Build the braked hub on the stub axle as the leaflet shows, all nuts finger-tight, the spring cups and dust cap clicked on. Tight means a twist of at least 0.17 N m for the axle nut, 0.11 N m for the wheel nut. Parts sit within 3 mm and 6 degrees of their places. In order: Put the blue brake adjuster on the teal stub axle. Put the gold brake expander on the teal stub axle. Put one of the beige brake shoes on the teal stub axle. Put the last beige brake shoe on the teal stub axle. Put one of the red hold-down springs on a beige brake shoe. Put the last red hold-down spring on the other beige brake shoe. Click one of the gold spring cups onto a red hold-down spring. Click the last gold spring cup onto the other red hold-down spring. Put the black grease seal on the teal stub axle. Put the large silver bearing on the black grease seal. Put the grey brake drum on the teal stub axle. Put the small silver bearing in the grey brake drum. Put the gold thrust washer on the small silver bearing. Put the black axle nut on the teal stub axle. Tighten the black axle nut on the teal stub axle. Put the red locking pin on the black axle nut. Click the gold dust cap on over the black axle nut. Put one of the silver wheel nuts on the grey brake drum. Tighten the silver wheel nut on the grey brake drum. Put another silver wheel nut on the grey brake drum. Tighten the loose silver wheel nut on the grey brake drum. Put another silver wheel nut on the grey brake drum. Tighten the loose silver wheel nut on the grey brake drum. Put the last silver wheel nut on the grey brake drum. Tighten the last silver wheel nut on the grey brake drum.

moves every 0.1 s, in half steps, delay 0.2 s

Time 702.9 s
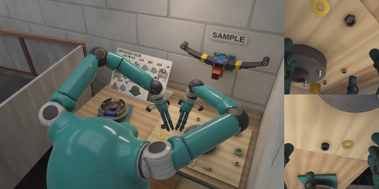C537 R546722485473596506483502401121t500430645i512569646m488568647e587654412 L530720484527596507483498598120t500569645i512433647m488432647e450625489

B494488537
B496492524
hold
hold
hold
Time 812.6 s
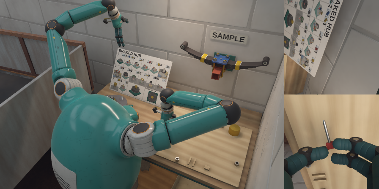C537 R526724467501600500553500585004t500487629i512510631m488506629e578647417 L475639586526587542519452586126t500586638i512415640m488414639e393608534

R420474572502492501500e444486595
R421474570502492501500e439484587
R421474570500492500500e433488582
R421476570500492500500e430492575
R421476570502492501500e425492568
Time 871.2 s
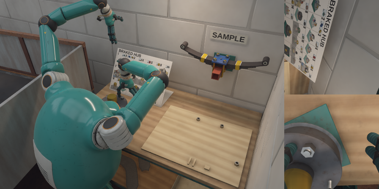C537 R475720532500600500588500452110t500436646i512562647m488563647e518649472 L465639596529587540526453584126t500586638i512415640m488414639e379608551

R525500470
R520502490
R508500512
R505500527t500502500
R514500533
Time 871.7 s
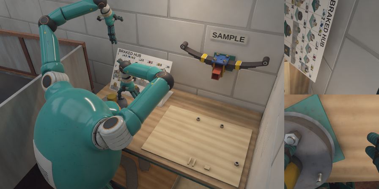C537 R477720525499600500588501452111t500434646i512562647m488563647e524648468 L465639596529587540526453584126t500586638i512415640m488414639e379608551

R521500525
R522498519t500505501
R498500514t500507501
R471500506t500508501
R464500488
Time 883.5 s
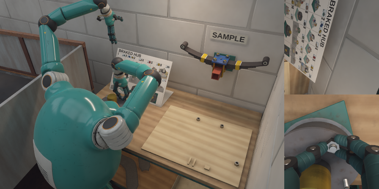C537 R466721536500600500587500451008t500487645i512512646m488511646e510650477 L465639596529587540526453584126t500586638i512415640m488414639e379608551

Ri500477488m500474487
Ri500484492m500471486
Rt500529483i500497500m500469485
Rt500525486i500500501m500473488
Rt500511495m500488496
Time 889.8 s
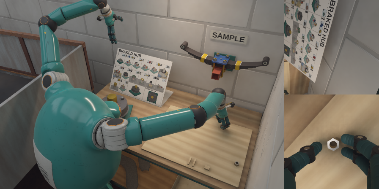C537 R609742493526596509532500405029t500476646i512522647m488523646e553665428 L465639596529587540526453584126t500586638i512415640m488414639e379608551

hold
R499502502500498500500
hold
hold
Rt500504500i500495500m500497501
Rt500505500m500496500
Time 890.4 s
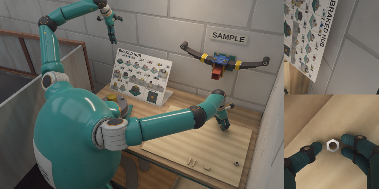C537 R609743493526596509533500406029t500476646i512522647m488522646e553666428 L465639596529587540526453584126t500586638i512415640m488414639e379608551

Rt500505500i500494500m500495500
Rt500505500i500494500m500494500
Rt500505500i500494500m500495500
Rt500505500i500494500m500495500
Rt500501500i500499500m500495500
R500502500m500495500
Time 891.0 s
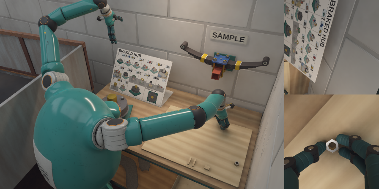C537 R609743493526596509533500406016t500483646i512515647m488518647e553666428 L465639596529587540526453584126t500586638i512415640m488414639e379608551

Rt500502499i500497499m500499500
Rt500507498i500493498m500497499
Rt500512495i500490496m500494497
Rt500515494i500488495m500491496
Rm500491496
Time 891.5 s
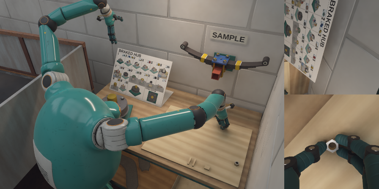C537 R609743493526596509533500406013t500484646i512513647m488515647e553666428 L465639596529587540526453584126t500586638i512415640m488414639e379608551

R500498500t500509496i500493497m500494498
R497486501t500508497
R490472502
R462468507500502500500i500492497e504462482
R428472509498504499500
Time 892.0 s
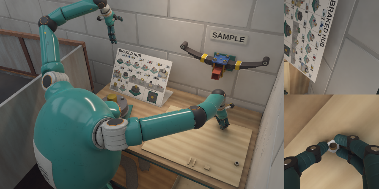C537 R609742493526596509533500406010t500486645i512512647m488514646e553665428 L465639596529587540526453584126t500586638i512415640m488414639e379608551

R405474511498506499500
R397476512500506500500t500510496i500491497m500493498
R396474516500506500500t500511495i500490496m500492497
R397472514499506502500t500512495i500489496m500491497
R396472516499504502500
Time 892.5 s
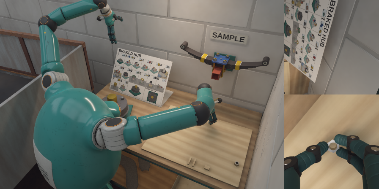C537 R589734495527596508530500404010t500486645i512512647m488514646e554654422 L465639596529587540526453584126t500586638i512415640m488414639e379608551

R396472516499504502500
R394472515499506502500t500507497i500493497
R397474514t500508497i500491496m500490496
R394474515500504500500t500507498i500492497m500491497e484472535
R396472516500506500500t500505498i500494497m500493497
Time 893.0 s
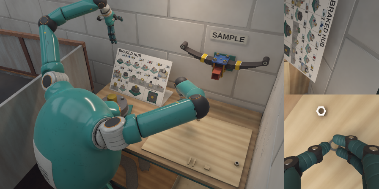C537 R561726499527596507525500403005t500490644i512510646m488514646e552647424 L465639596529587540526453584126t500586638i512415640m488414639e379608551

R394472515499506502500t500505498
R394474515499506502500
R394474515
R394472515500504500500
R394472515500506500500
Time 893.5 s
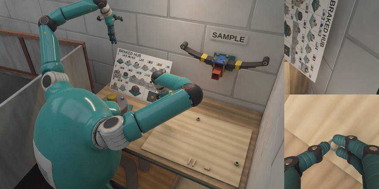C537 R532719503527596506520500402006t500489644i512510646m488514646e547641435 L465639596529587540526453584126t500586638i512415640m488414639e379608551

R394472515499506502500e454474562
R394472515499504502500
R396472516500504500500
R396472516500506500500
R395474513
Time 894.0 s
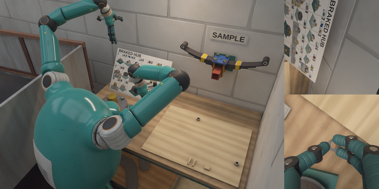C537 R503711507527596504516500401006t500489644i512510646m488514646e536634451 L465639596529587540526453584126t500586638i512415640m488414639e379608551

R394472515499504502500
R396472516500506500500
R397472514500506500500i500493497
R395472513500504500500
R392472514502504501500
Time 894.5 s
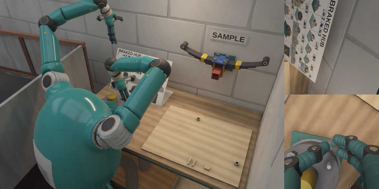C537 R474703512528596503510500401006t500489644i512510646m488514646e517630467 L465639596529587540526453584126t500586638i512415640m488414639e379608551

R392474514502504501500
R394484515499506502500
R398502515499506502500
R418538511
R444566507502502501500i500491496m500492497
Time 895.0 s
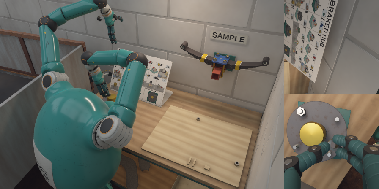C537 R445697515528596501506500400006t500489644i512510646m488514646e493627477 L465639596529587540526453584126t500586638i512415640m488414639e379608551

R472566504t500507498i500490496m500491497
R492550503t500508497i500489495
R499526502
R500508500500500500500t500505498i500493496m500494497
hold
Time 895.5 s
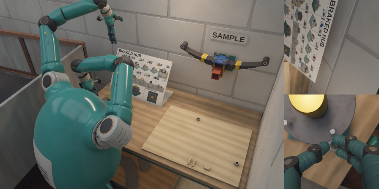C537 R432710517527596501503500400006t500488645i512509646m488513646e480635482 L465639596529587540526453584126t500586638i512415640m488414639e379608551

hold
R503504512m500494498
R508510526
R510514535
R508516539
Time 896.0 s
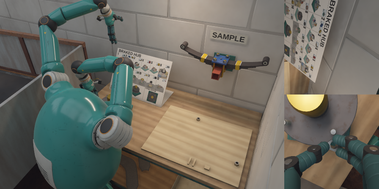C537 R432711518527596501503500400006t500488645i512509646m488513646e479636482 L465639596529587540526453584126t500586638i512415640m488414639e379608551

R508516539
R508516535
R507516523
R504514511
R500514504
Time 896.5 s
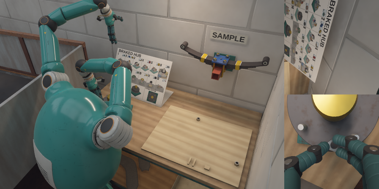C537 R435716528527596501503500400006t500488645i512510646m488513646e477641484 L465639596529587540526453584126t500586638i512415640m488414639e379608551

R499514502
hold
R500502500
hold
hold
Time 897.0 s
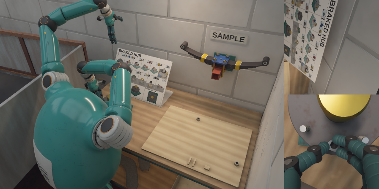C537 R435719530528596501504500400006t500488645i512510646m488513646e476643484 L465639596529587540526453584126t500586638i512415640m488414639e379608551

Rt500502499i500496498m500497499
R500502500t500499500i500501500m500499500
Rt500499500i500502500m500502500
Rt500498500i500503500m500503500
Rt500497500i500504500m500505500
Rt500491500i500511500m500509500
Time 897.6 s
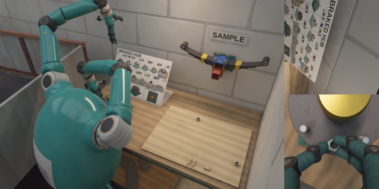C537 R435719530528596501504500400009t500486645i512511646m488514646e476643484 L465639596529587540526453584126t500586638i512415640m488414639e379608551

Rt500491500i500513500m500508500
Ri500509501m500504501
Ri500504501
Rm500500501
hold
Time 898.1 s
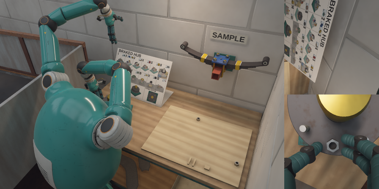C537 R435719530528596501504500400029t500476645i512523647m488523647e476643484 L465639596529587540526453584126t500586638i512415640m488414639e379608551

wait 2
R500498500499500502500
R500494500498498508500
R500488500500494515500
R500488500499492522500
R502490501498492528500
R500494500496492527500
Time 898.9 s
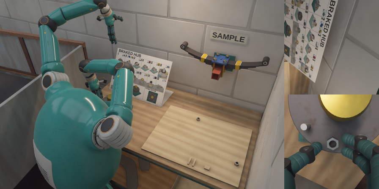C537 R435717530520598501506500400029t500476645i512523647m488523647e480643484 L465639596529587540526453584126t500586638i512415640m488414639e379608551

R499498502498492523500
R499500502500494515500
R500500500499498506500
hold
hold
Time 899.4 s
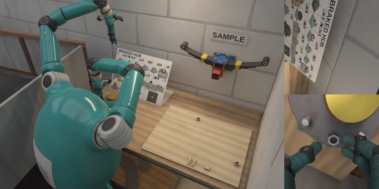C537 R434716530500600500513500401029t500476645i512523647m488523647e491645483 L465639596529587540526453584126t500586638i512415640m488414639e379608551

R504508500500508500500
R509516500500514500500
R507520499500512500500
R503520499
hold
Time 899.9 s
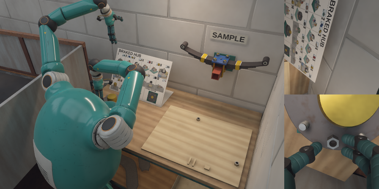C537 R435719530500600500506500400029t500476645i512523647m488523647e492646483 L465639596529587540526453584126t500586638i512415640m488414639e379608551

hold
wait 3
Rt500504501i500495500m500494500
hold
Rt500504500i500495500m500494500
Rt500506500i500495500m500494500
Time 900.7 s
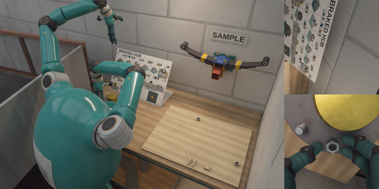C537 R435721530500600500505500400026t500478646i512521647m488520647e492647483 L465639596529587540526453584126t500586638i512415640m488414639e379608551

Rt500506500i500495500m500494500
Rt500505500i500495500m500494500
Ri500494500m500494500
R500502500t500504499i500497499m500497499
Rt500509496i500494497m500495497
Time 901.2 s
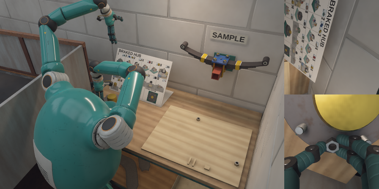C537 R435721530500600500505500400013t500484646i512515647m488513647e492647483 L465639596529587540526453584126t500586638i512415640m488414639e379608551

Rt500514494i500492496m500492496
Rt500514494i500491496m500491496
Ri500491496m500490496
hold
hold
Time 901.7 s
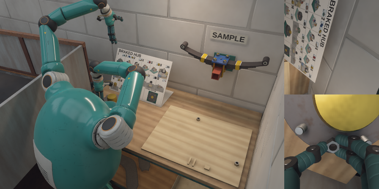C537 R435721530500600500505500400009t500486645i512514646m488512646e492647483 L465639596529587540526453584126t500586638i512415640m488414639e379608551

R500488500i500491497
R499474497
R497460488
R494454475
R488458455500502500500
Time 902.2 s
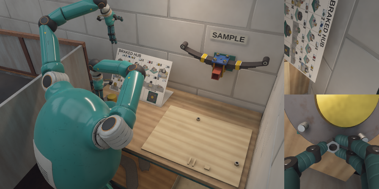C537 R435717529500600500505500400009t500486645i512514646m488512646e493646483 L465639596529587540526453584126t500586638i512415640m488414639e379608551

R486472440
R490494451
R496514476
R497514492
R499506497
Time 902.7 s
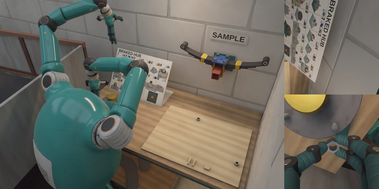C537 R432710518500600500504500400009t500486645i512514646m488512646e496639480 L465639596529587540526453584126t500586638i512415640m488414639e379608551

hold
hold
R513504501
R523508502
R526514501
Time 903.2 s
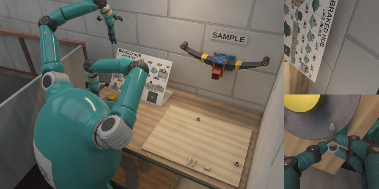C537 R432712517500600500504500400009t500486645i512514646m488512646e496640480 L465639596529587540526453584126t500586638i512415640m488414639e379608551

R522518501
R513520501
R503522499
R498522499
R500522500
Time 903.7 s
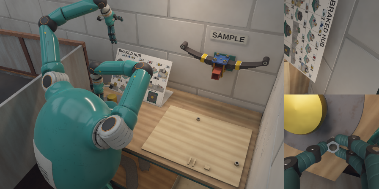C537 R438716517500600500504500400009t500486645i512513646m488512646e501642480 L465639596529587540526453584126t500586638i512415640m488414639e379608551

R502512501
R500504500
hold
hold
R502502501
R502504501
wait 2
Rt500506497i500496498m500495498
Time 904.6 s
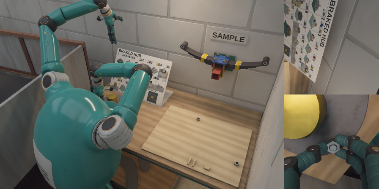C537 R437720517500600500504500400009t500487645i512513646m488512646e500644480 L465639596529587540526453584126t500586638i512415640m488414639e379608551

Rt500499500i500499500m500499500
Rt500498500i500501500m500501500
Rt500497500i500503500m500503500
Rt500497500i500504500m500504500
Rt500493500i500509500m500510500
Rt500485500i500519500m500520500
Rt500478500i500524500m500530499
Rt500474500i500526500m500528499
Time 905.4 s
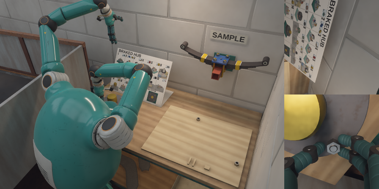C537 R438720517500600500504500400022t500480645i512520646m488519646e501644480 L465639596529587540526453584126t500586638i512415640m488414639e379608551

Rt500473500i500526500m500526500
Rt500475500i500524500m500522500
Rt500482500
hold
hold
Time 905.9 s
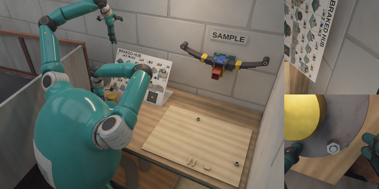C537 R438720517500600500504500400099t500442646i512558647m488558647e501644480 L465639596529587540526453584126t500586638i512415640m488414639e379608551

Rt500499500m500501500
hold
hold
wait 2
R499500497
R499500493
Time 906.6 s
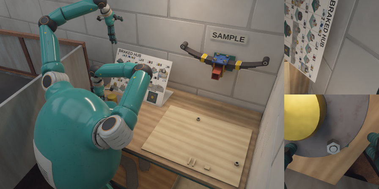C537 R438720517500600500504500400110t500436646i512562647m488563646e501644480 L465639596529587540526453584126t500586638i512415640m488414639e379608551

R499500488
R499500484
R499500482
R498500481
R498500481
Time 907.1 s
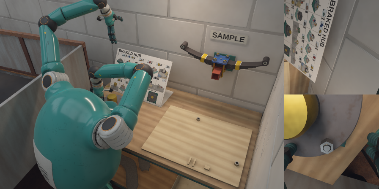C537 R437720514500600500504500400110t500436646i512562647m488563646e501643480 L465639596529587540526453584126t500586638i512415640m488414639e379608551

R498500481
R498502481
R499502482
R499500482
R500500487
